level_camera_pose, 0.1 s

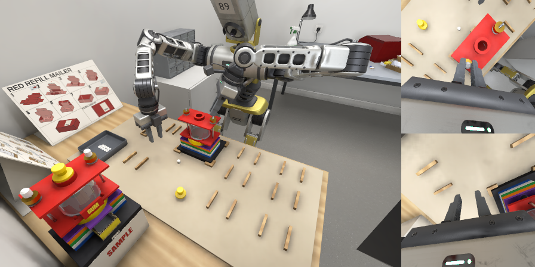R -194 471 580, 0 100 0, 72 0 69, 30. L 35 355 576, -43 90 1, 2 0 100, 13. Base. Camera 1398, -2 62 78, 100 3 0
R452618395500600500572500569030 L509589394457590501502500600013 B500500500

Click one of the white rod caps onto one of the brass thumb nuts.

R451618395 L509590394457590501502500600008
